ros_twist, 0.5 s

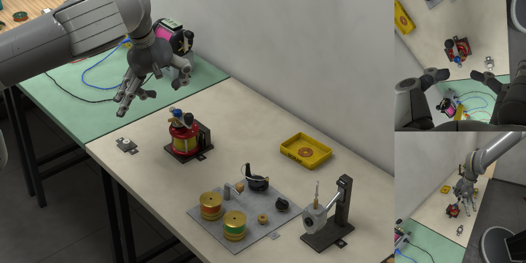R 611 -167 225, 26 -8 -96, -68 69 -25, 42, tips 0 -34 158, 30 124 157, 0 32 160, -30 122 159. Camera -539 -1030 1159, 67 45 -60, 53 -85 -4

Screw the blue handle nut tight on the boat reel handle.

twist: {linear: {x: -0.068, y: 0.020, z: 0.077}, angular: {x: -0.47, y: -0.41, z: 0.71}}
gripper: {position: 0.042}
thumb: {thumb_x: 0.000, thumb_y: 0.000, thumb_z: 0.000}
index: {index_x: 0.000, index_y: 0.000, index_z: 0.000}
middle: {middle_x: 0.000, middle_y: 0.000, middle_z: 0.000}
ring: {ring_x: 0.000, ring_y: 0.002, ring_z: -0.002}
